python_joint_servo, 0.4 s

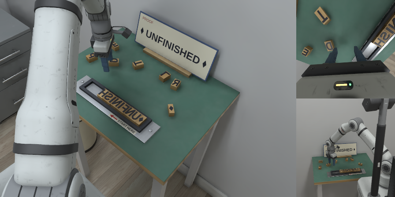R joints -40 48 88 -6 44 100, 534 379 62, 5 -6 -100, -82 -57 0, 54. Torso joints 569. Camera 36 -217 745, 52 41 -75, 66 -75 5
arm.servo_j([-0.702, 0.846, 1.535, -0.109, 0.765, 1.743])
arm.gripper.move(0.054)
torso.move(0.569)

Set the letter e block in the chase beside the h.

arm.servo_j([-0.713, 1.071, 1.063, -0.155, 0.950, 1.239])
